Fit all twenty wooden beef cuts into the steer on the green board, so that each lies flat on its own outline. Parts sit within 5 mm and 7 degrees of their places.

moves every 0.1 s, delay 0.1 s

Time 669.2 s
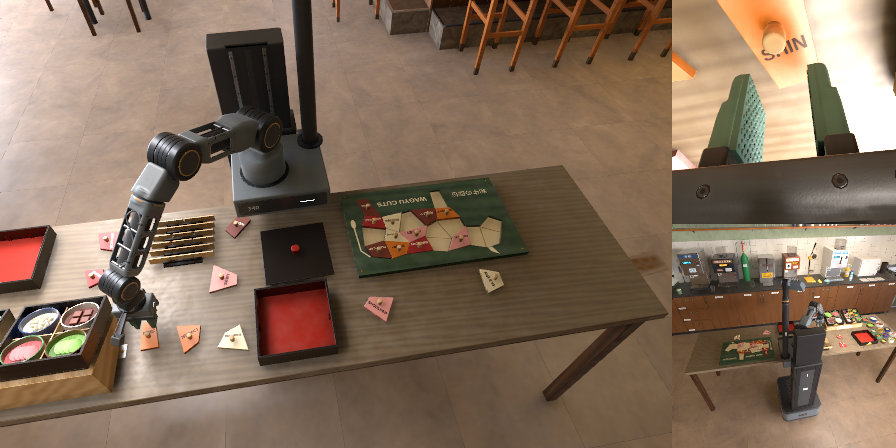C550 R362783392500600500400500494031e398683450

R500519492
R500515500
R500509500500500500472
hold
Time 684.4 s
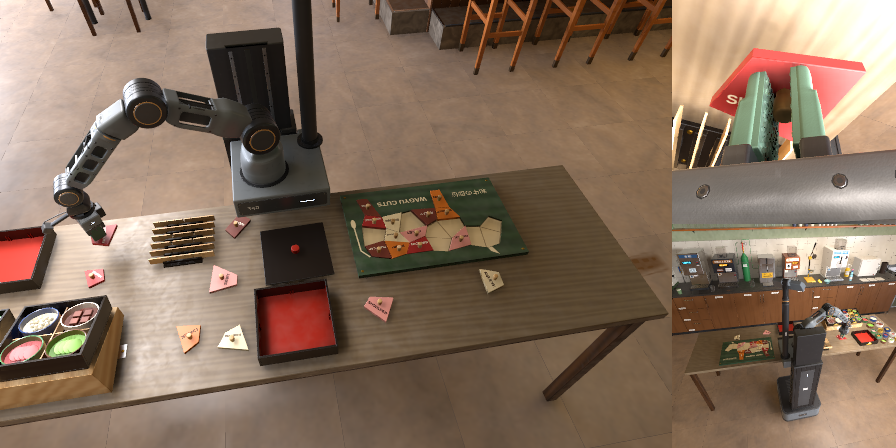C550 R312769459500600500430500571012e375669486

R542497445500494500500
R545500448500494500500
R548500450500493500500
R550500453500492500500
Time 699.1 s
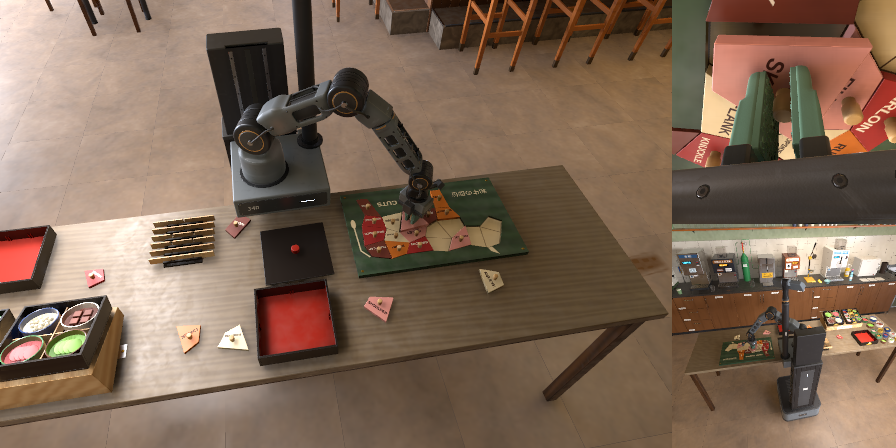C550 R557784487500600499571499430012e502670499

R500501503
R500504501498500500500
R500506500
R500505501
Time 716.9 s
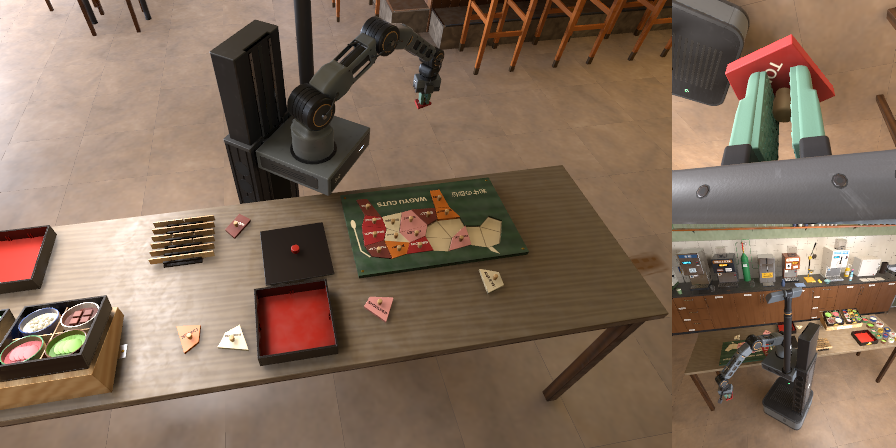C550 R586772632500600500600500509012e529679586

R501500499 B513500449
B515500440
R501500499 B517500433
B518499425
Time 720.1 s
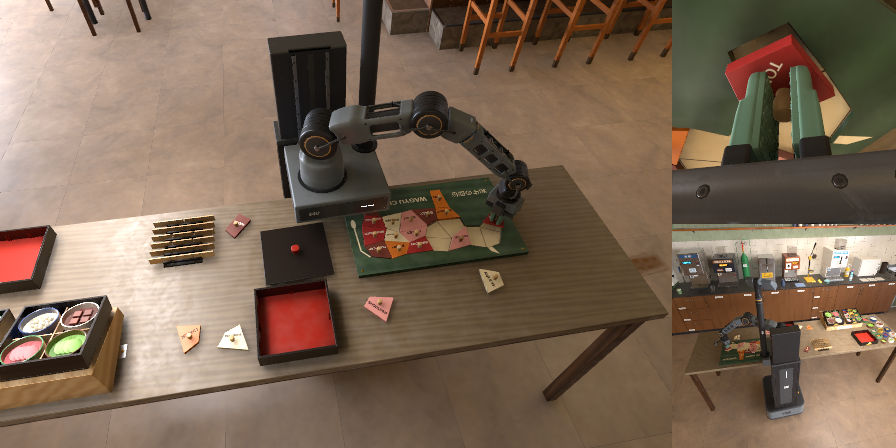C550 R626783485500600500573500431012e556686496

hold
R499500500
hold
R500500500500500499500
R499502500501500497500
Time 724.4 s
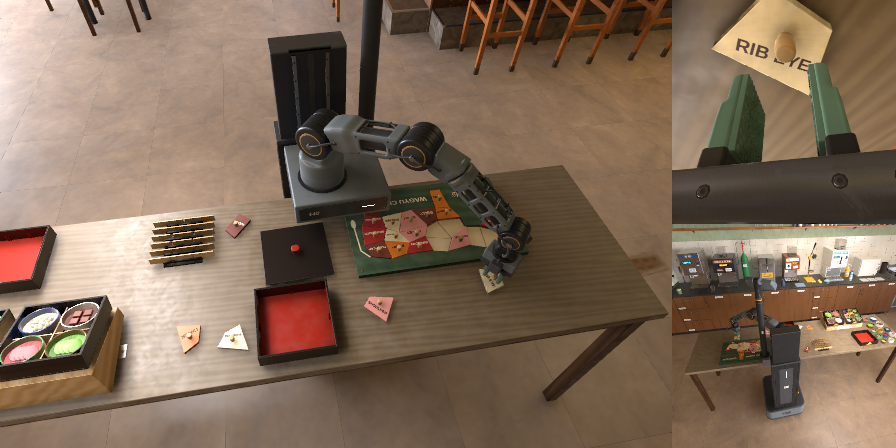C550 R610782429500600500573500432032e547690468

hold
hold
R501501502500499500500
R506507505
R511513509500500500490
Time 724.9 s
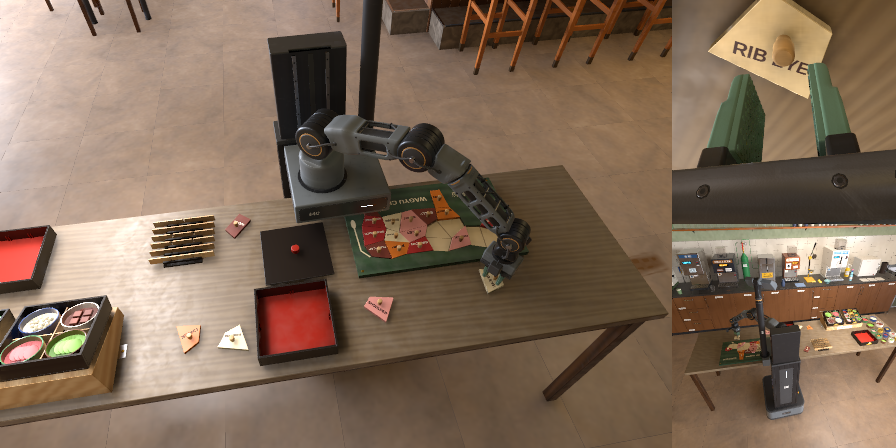C550 R611783430500600500574500433032e548691467

R510515509
R506514505
R502511502
R501507501500500500478
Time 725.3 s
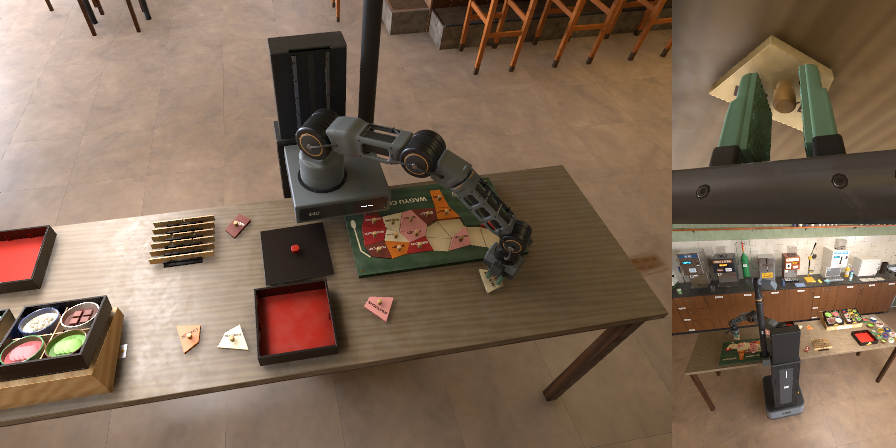C550 R614789432500600500574500432022e550697469

R500503500
hold
hold
R500499500
R500491500
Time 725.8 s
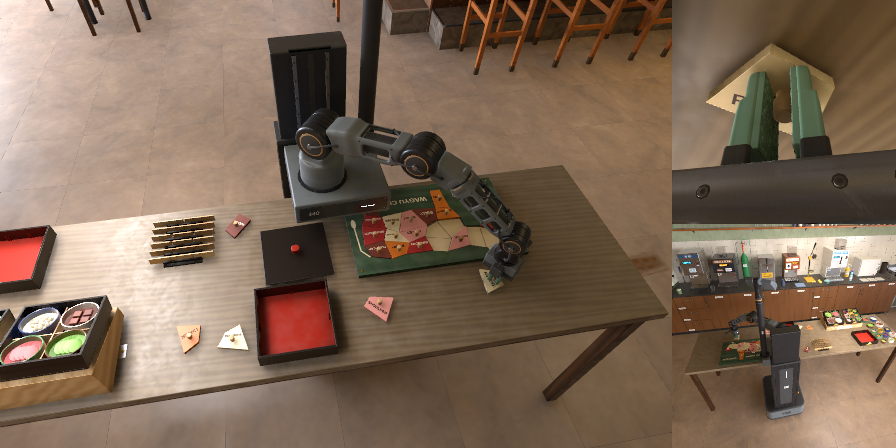C550 R614790433500600500574500432012e550698469

R499481501500501500500
R496475503500506500500
R493474506500512500500
R488477510500519500500
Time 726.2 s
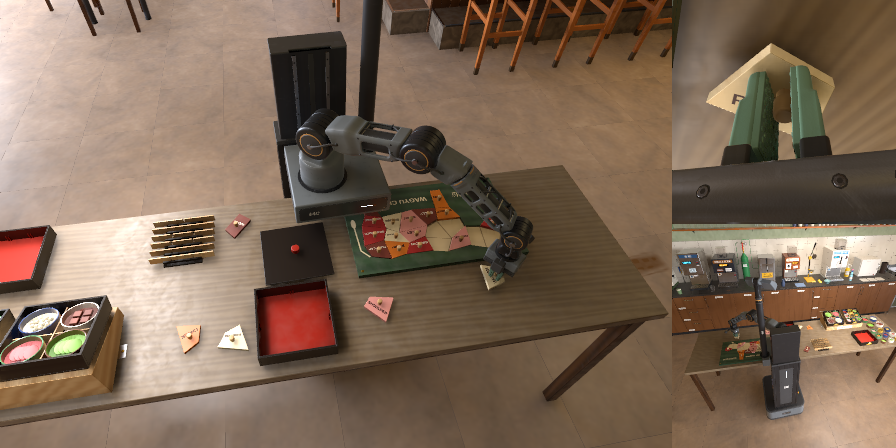C550 R614784433500600500571500430012e549692469

R483481514500525501500
R480486516500529501500
R479490517500530500500
R478494518500530500500
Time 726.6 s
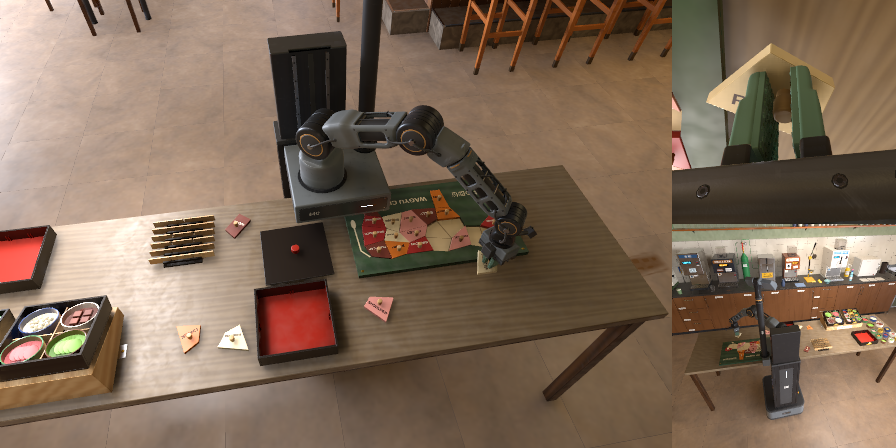C550 R607776438500600500543500410012e546679473

R478496519500530500500
R478497519500530501500
R477498519500530501500
R477499519500530500500
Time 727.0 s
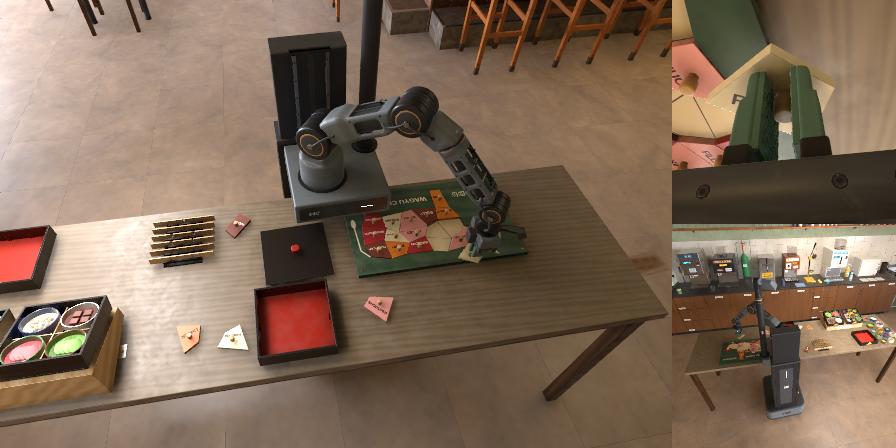C550 R598774446500600500500500400012e541668476

R478500518500530500500
R478501518500530500500
R477502518500530500500
R477504519500529500500
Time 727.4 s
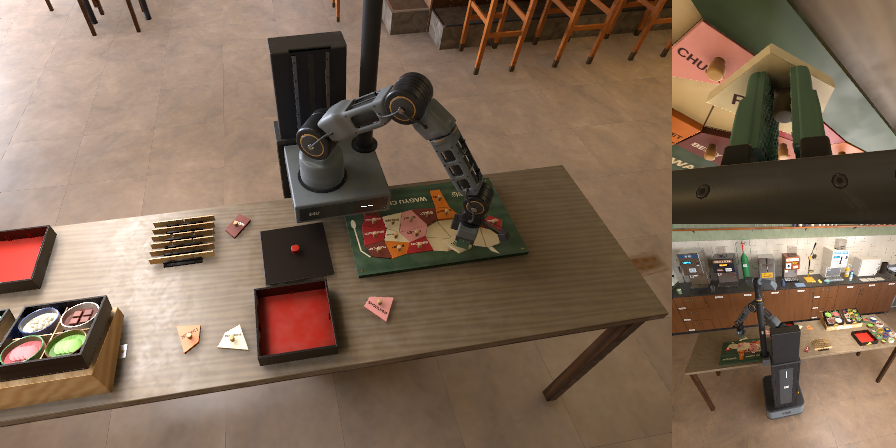C550 R589774454500600499458500409012e537661480

R479507518501527500500
R481512516501521500500
R484516513500515500500
R490517509500508500500
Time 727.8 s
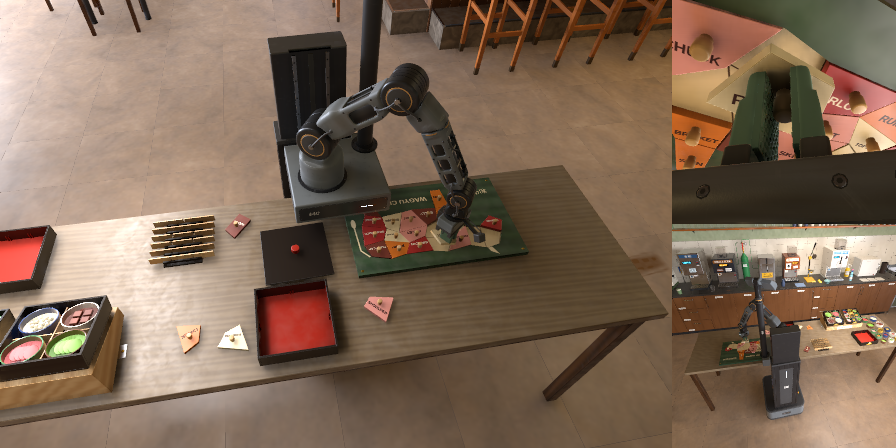C550 R580777462500600500427500432012e535658483

R496516504
R499510500
hold
hold
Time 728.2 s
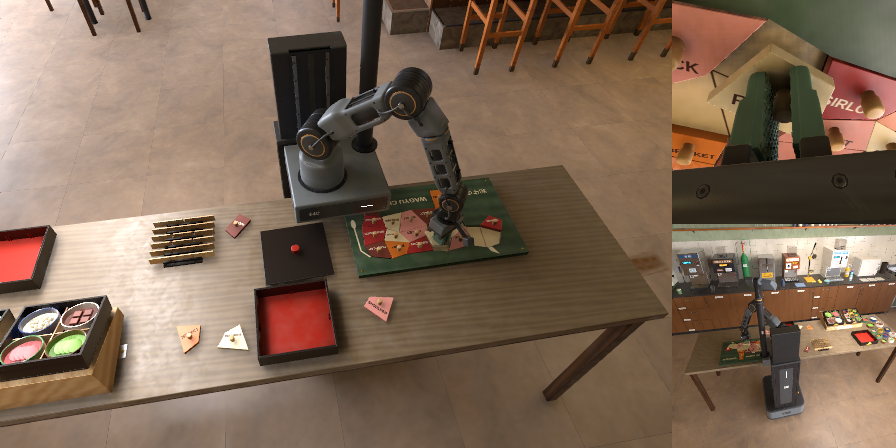C550 R577784464500600500422500437012e538661482

hold
hold
R500500500500500501500
R501500499499500503500
R502501497499500505500
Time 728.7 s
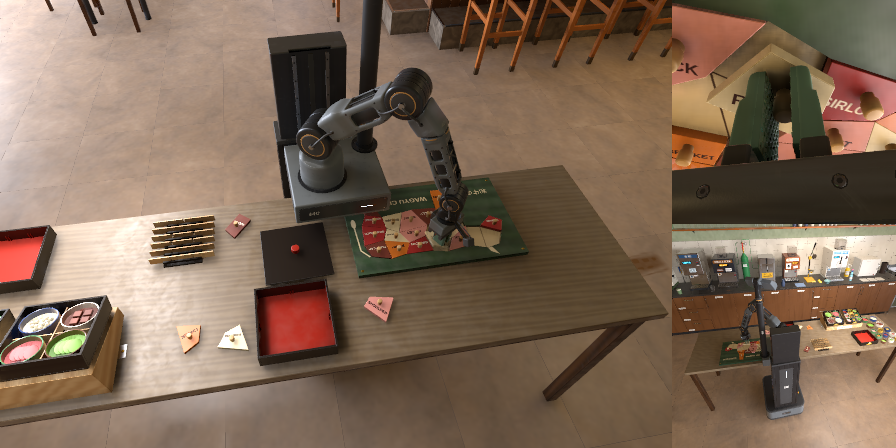C550 R577783464499600500422499437012e538661482

R502502497499500506500
R502504498
R501505500
R501504501
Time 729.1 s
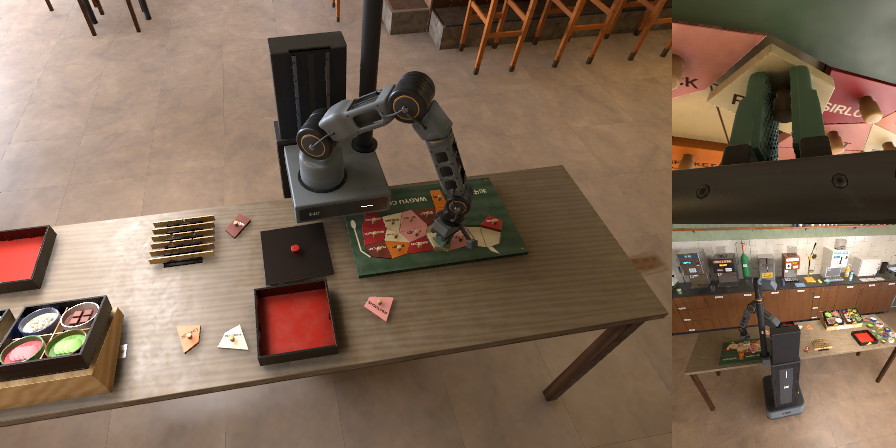C550 R578785463493600499422494438012e540663482

R502502502
R502502502500500497500
R501503501501500494500
R499503499501500494500
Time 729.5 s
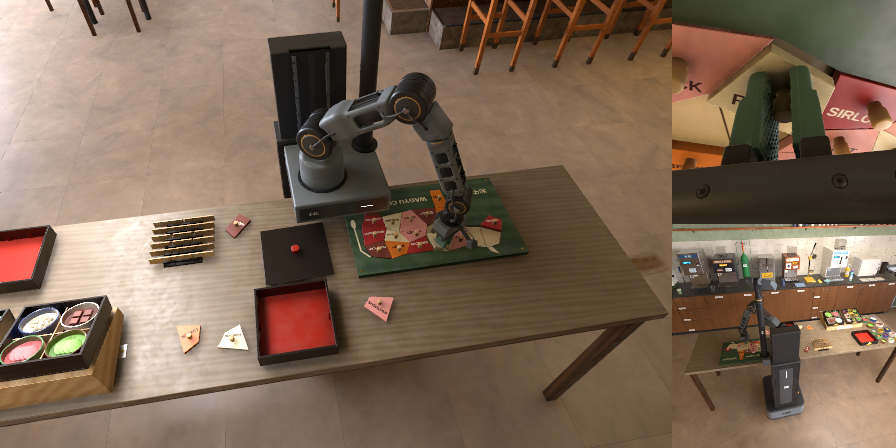C550 R579786464496600499422496437012e541664482

R499503499
R499503499
R499503498
R499502498
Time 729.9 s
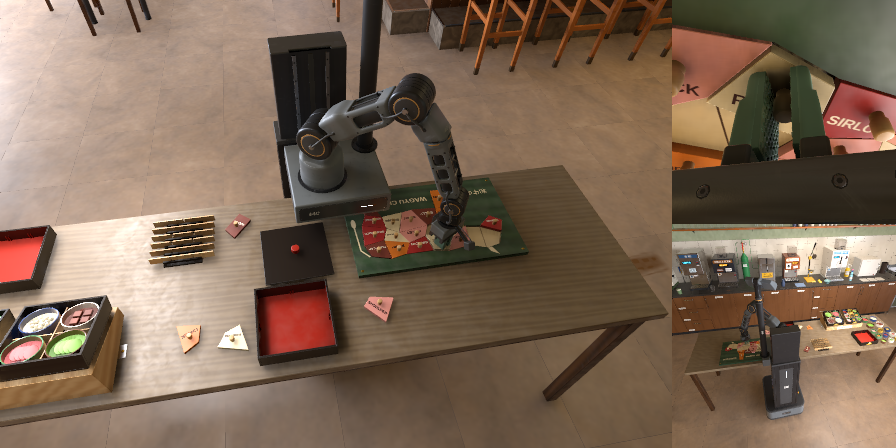C550 R578787463500600500422500437012e540664481

R499501499
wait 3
R500499500500500500510
R500499500500500500508
hold
hold
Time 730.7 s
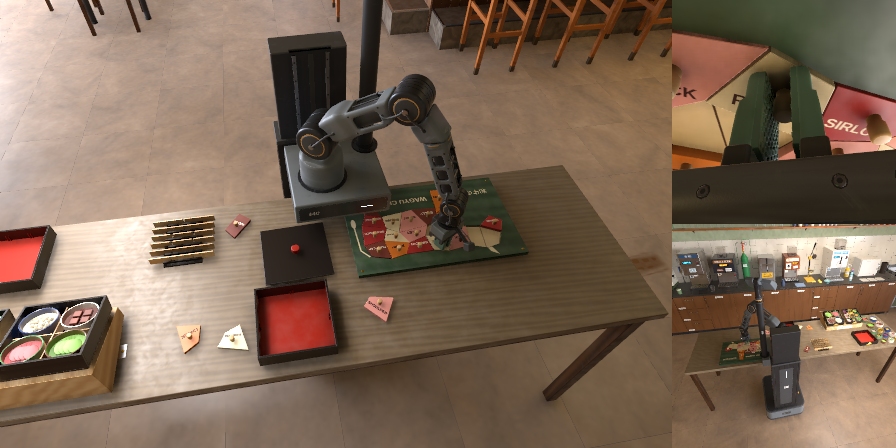C550 R578788463500600500422500437012e540664481

hold
hold
R500498500500500500511
R499490500
R497481498500499500500
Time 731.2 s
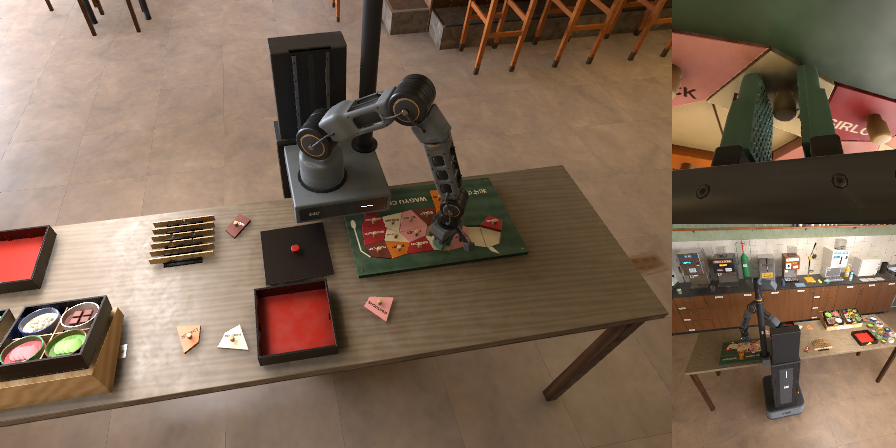C550 R578787463500600500422500437020e540664481

R489478490500496500500
R479481481500492500500
R469487472500487500500
R462492466500484500500
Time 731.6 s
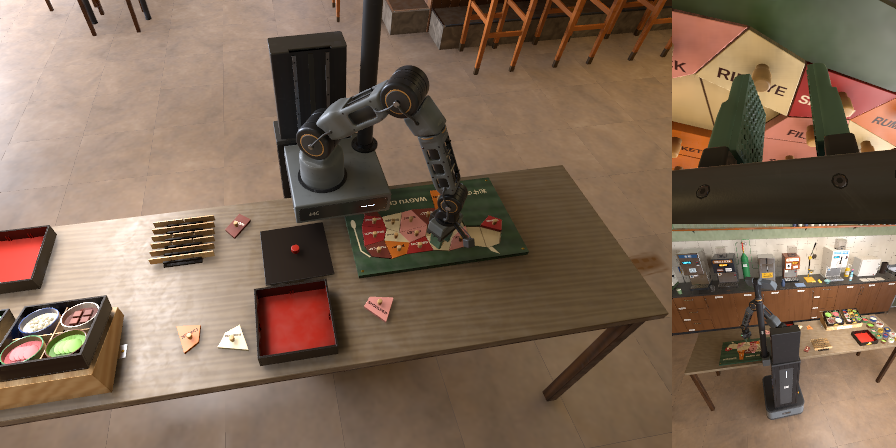C550 R574779459500600500426500433031e534658480

R459496464500482500500
R458498464500481500500
R459499463500481500500
R458500463500481501500
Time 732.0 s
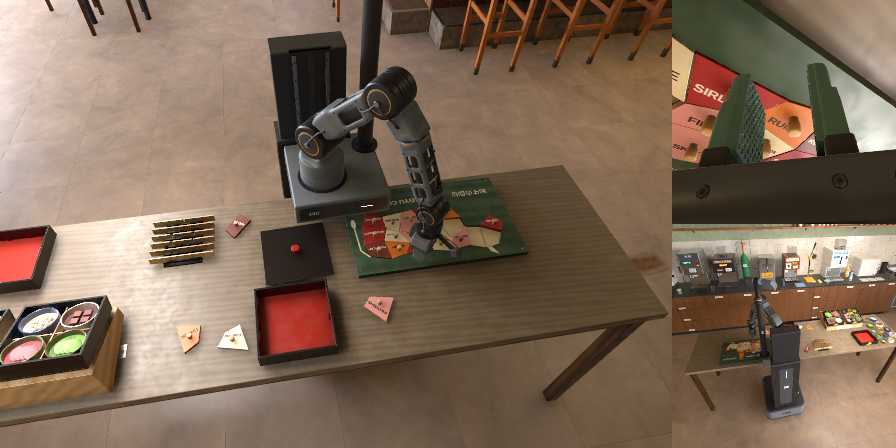C550 R557777444501600500445500416031e524654472

R458501463500481501500
R458501463500480501500
R458501462500480500500
R459502463500481500500
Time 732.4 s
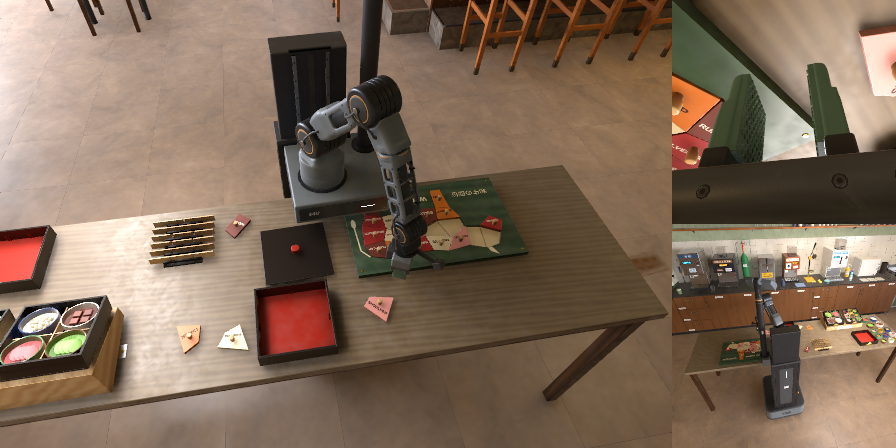C550 R539777429500600500471500404031e514654463

R463506467500482500500
R469510472499483501500
R480513482499488501500
R490513490500493500500
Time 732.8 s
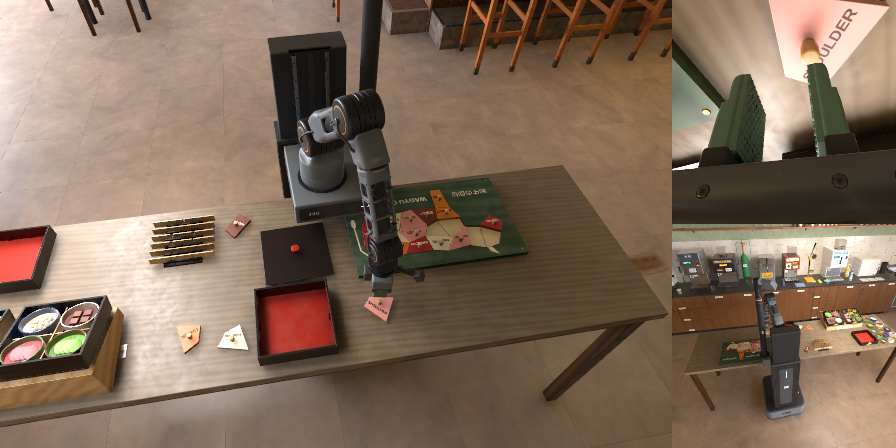C550 R523779415500600500498500400031e505657455

R497509497500496500500
hold
hold
R500500500
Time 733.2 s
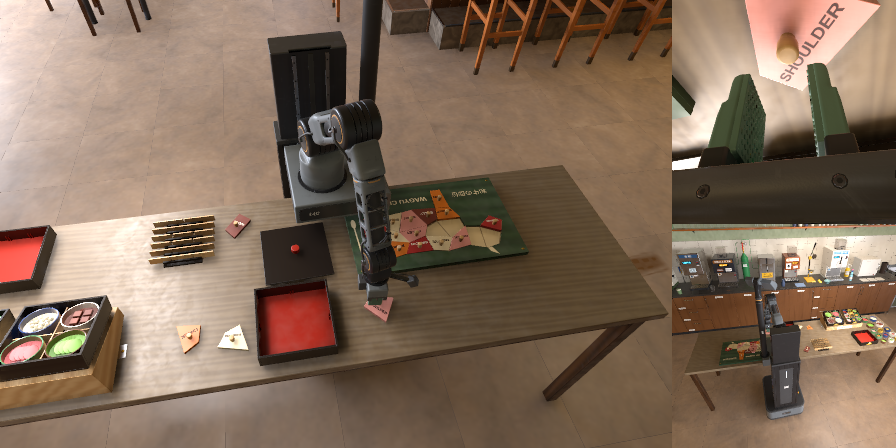C550 R520783413500600500505500400031e505660452

R501501499
R509503497
R517507495500501500490
R514514496
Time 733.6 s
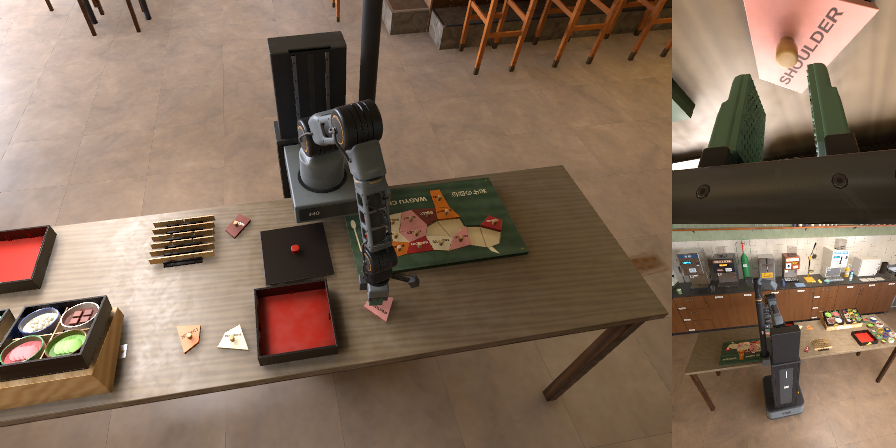C550 R522783412500600500505500400031e506660451

R505519499500500500500
R500515500
R500508500500500500470
R500503500
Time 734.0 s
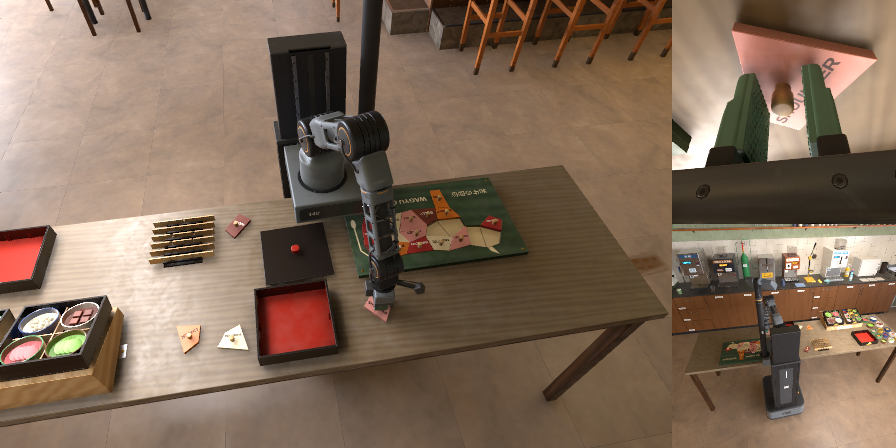C550 R525790411500600500504500400021e509666448

hold
hold
R500499500
R500489500
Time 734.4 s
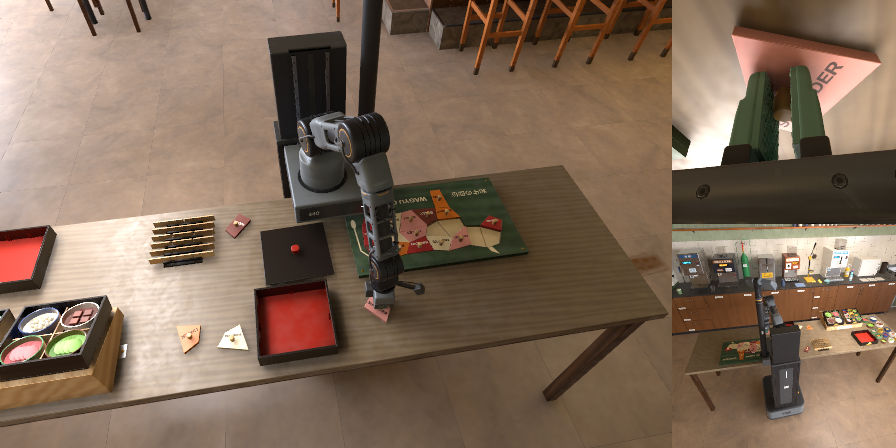C550 R525790411500600500504500400012e509666448

R501477501500502500500
R507469508500507500500
R514468516500514500500
R522475524500521500500
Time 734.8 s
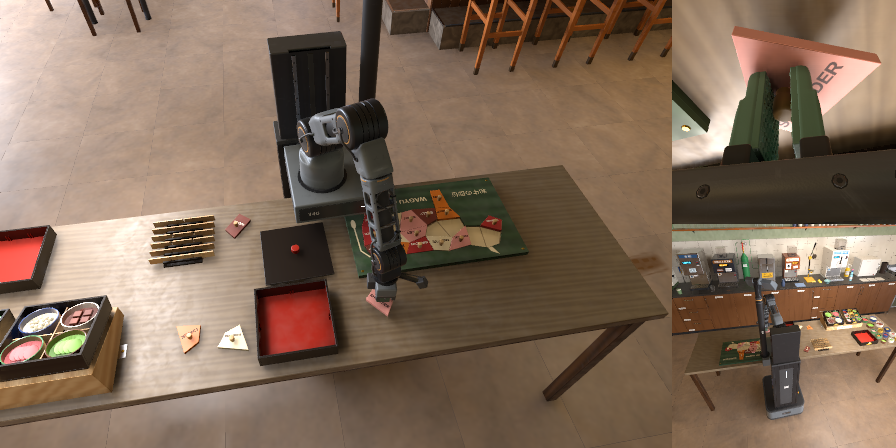C550 R527781413500600500497500400012e508660453

R527483528500527500500
R529491531500530500500
R530495533500532500500
R530498533500532500500
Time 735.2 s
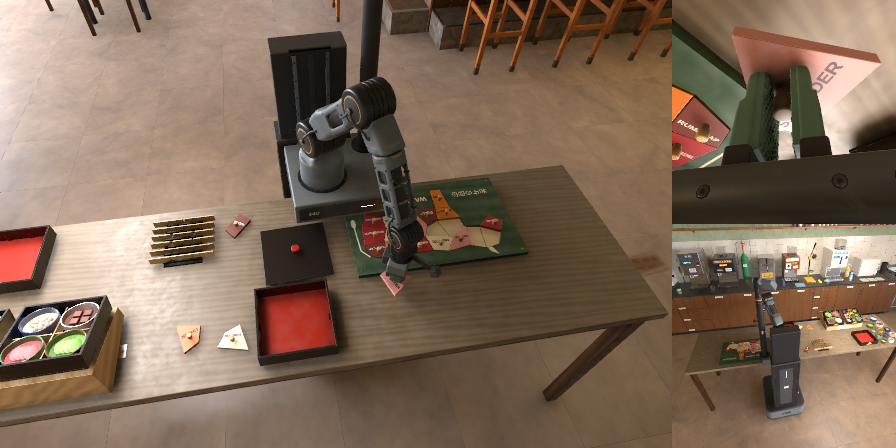C550 R539774425500600499458499409012e512653462

R531500532500532500500
R530501533501532500500
R530500533500532499500
R530500533500532499500
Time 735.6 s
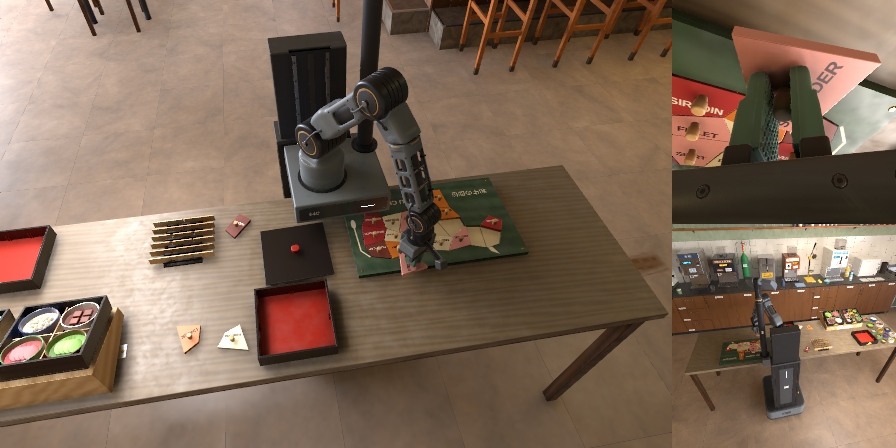C550 R552774440499600500422499438012e519652470

R531500533500532500500
R531500532500532500500
R530500532500532499500
R530500533500532499500
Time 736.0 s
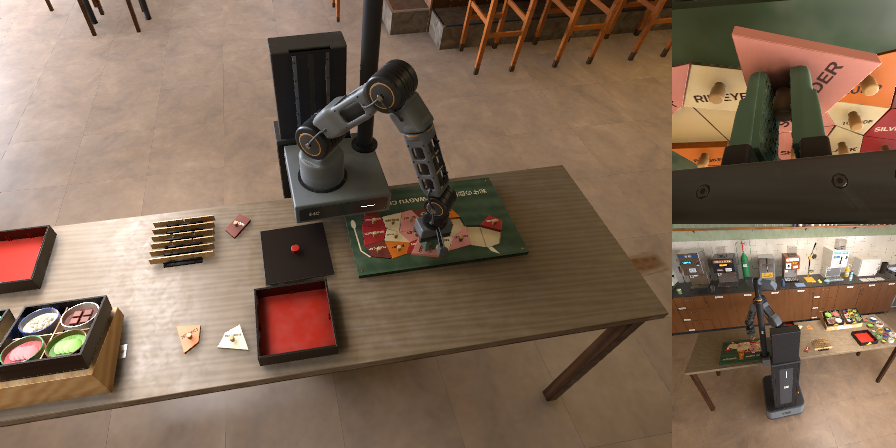C550 R565774453499600499402499480012e526652478

R530500532500532500500
R531500532500532500500
R531501532500532499500
R530503533500532500500
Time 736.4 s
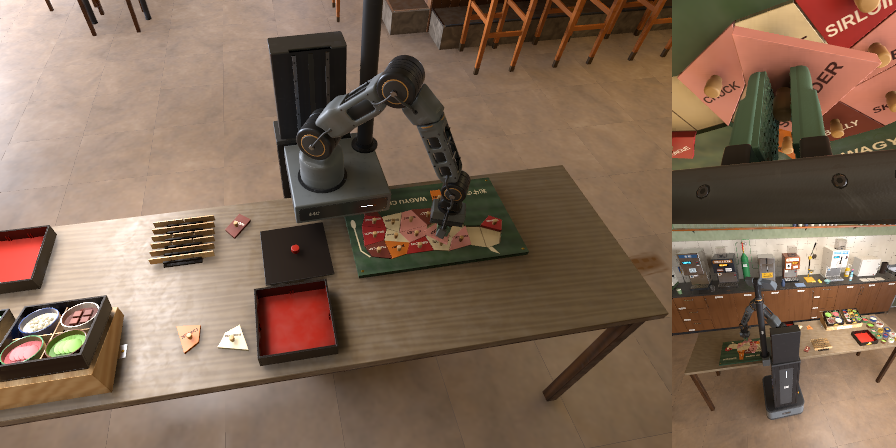C550 R578774467500600499403500526012e533654485

R529505532500530500500
R526512528500524500500
R522518523500517499500
R513520514501509499500
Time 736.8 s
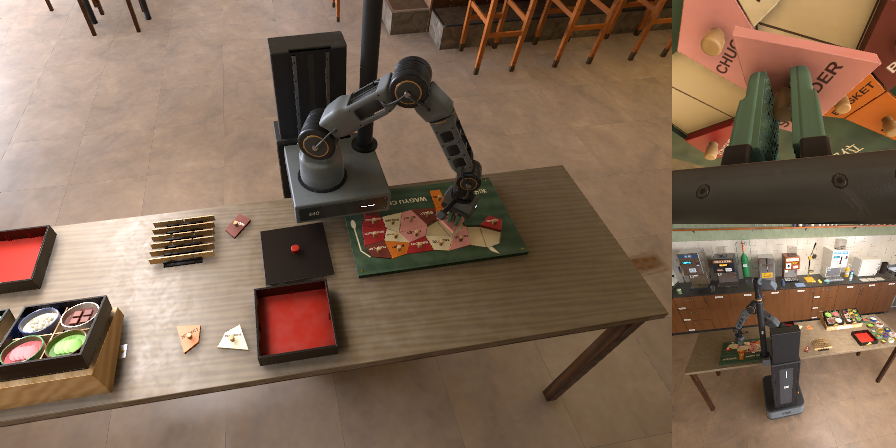C550 R590778480499600499421500561012e540659492

R505517506
R501510501500501500500
hold
R500500500
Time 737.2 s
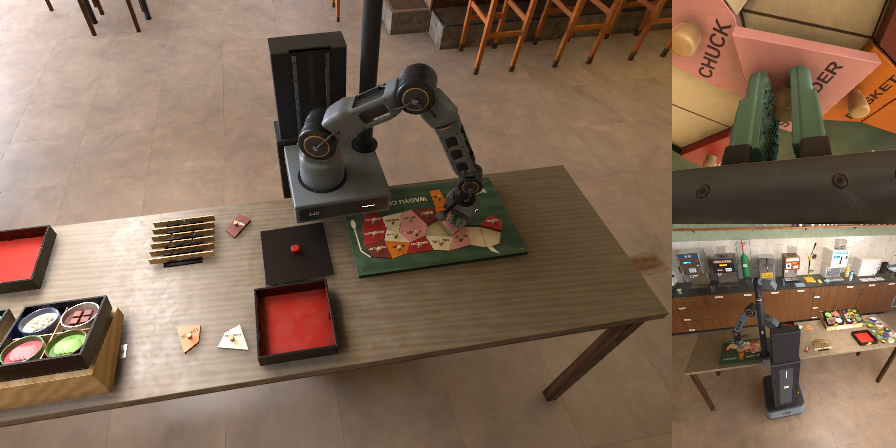C550 R593784483500600500424500565012e545665493

hold
hold
hold
R499500499498500501500
R497499498494501504500
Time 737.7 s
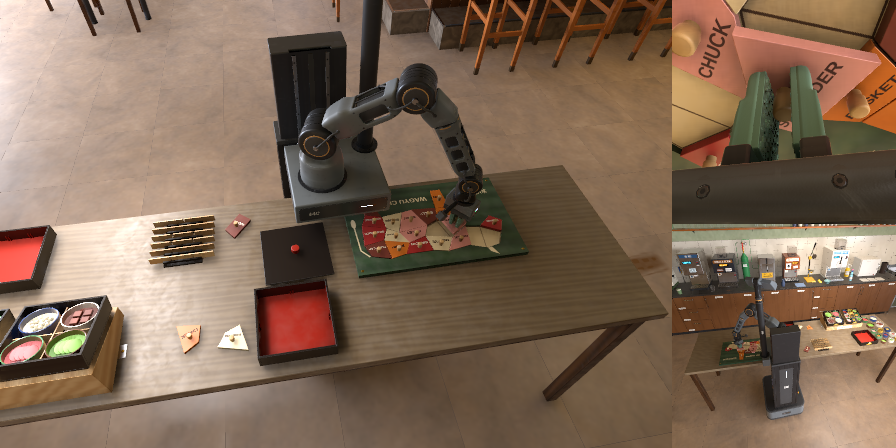C550 R593784483499600500424500565012e545665493

R496500498493502504500
R497503499496501502500
R499506500499500501500
R500506500
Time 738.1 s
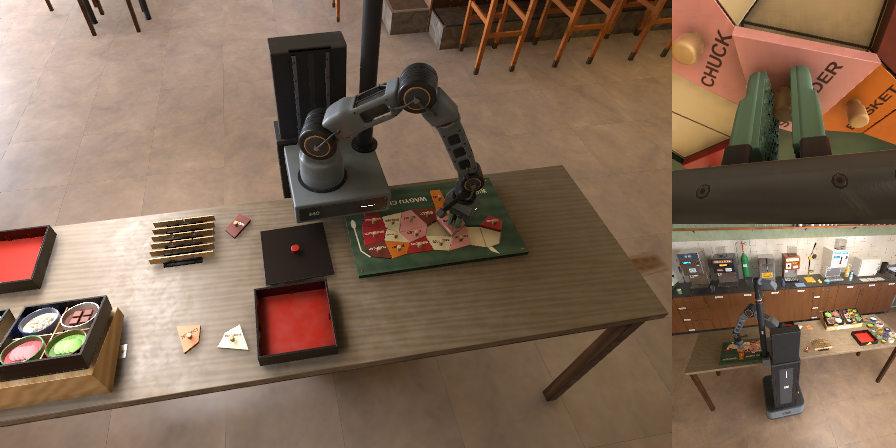C550 R591785482495600493425501567012e546665495

R501504501
R503502502
R503502502502500498500
R502503501505500496500
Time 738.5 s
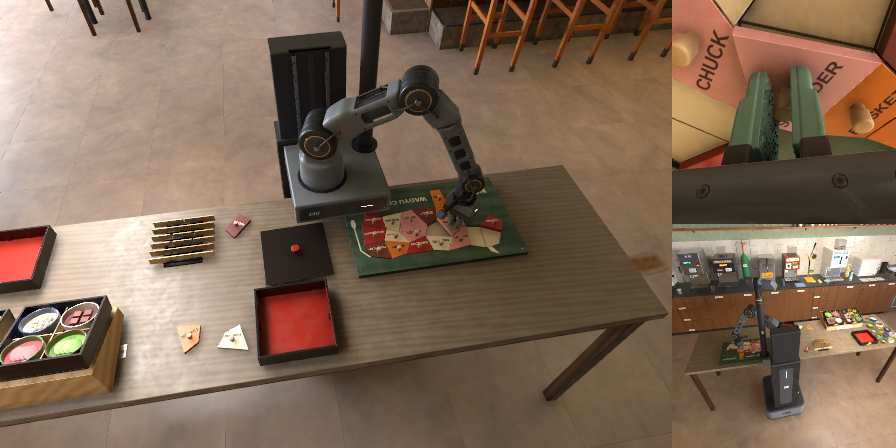C550 R592786483495600493425501566012e547667495

R500503499507500495500
R499502499505500496500
hold
R500501500
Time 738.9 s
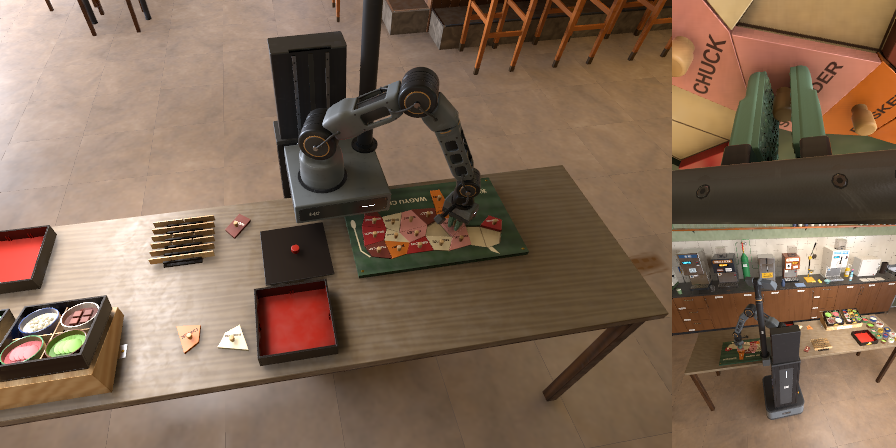C550 R592787483501600500425501566012e546667493

hold
R500501500
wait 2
R500500500500500500510
R500500500500500500509
hold
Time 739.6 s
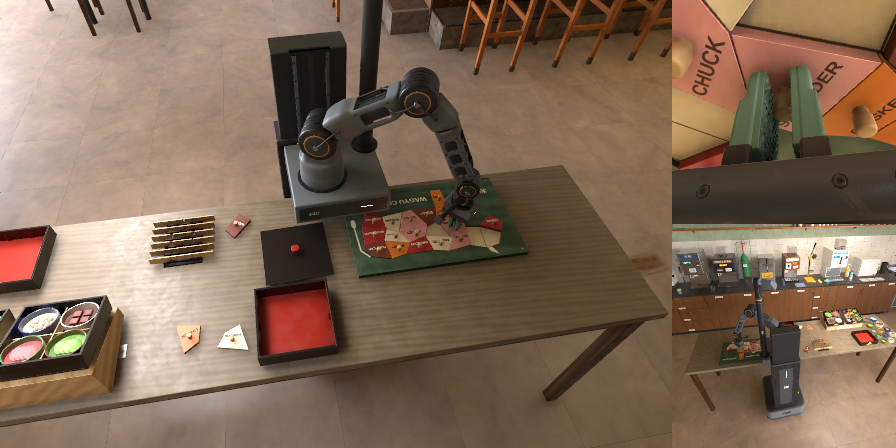C550 R592788483501600500425501566012e546667493

hold
R499500500500500500513
R499492499
R500480499
